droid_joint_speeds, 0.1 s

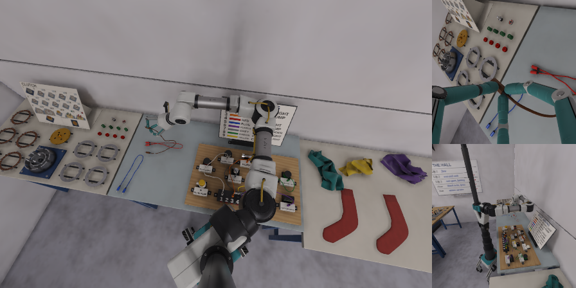R joints 93 52 -90 101 -99 45 15, 661 -61 296, 57 47 -67, -52 -43 -74, 9, tips 0 -16 200, 7 3 199, -8 3 199. Torso joints 446. Base. Camera 33 -47 1100, 38 -27 -89, -59 -81 0

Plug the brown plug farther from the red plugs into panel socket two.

[0.40, -0.02, 0.05, -0.12, 0.33, 0.21, -0.07, 1.00, 0.000, 0.000, 0.000, 0.000, 0.000, 0.000, 0.000, 0.000, 0.000, -0.023, 0.000, 0.000, 0.00]
